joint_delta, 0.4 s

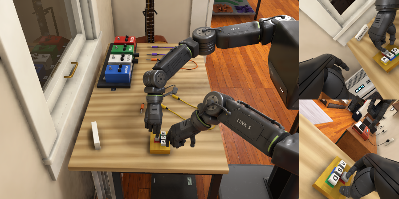R joints 82 3 -96 55 114 -53 -49, 563 109 55, 0 0 -100, 1 100 0, 12, tips 12 22 105, 13 55 105, 5 37 62, -9 34 56, -18 33 50. L joints 104 69 -107 126 58 -66 67, 489 250 143, 0 0 -100, -100 -2 0, 46, tips 13 0 105, 13 -79 105, 6 -37 62, -8 -34 55, -18 -33 50. Torso joints 665. Base. Camera 552 836 801, 4 -78 -63, -100 -4 -1

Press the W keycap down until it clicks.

R482488504463501494472501t500500500i499502500m500500500l500500500 L498495499492503503497501t500500500i500500500m500500500r500500500l500500500 B500500500
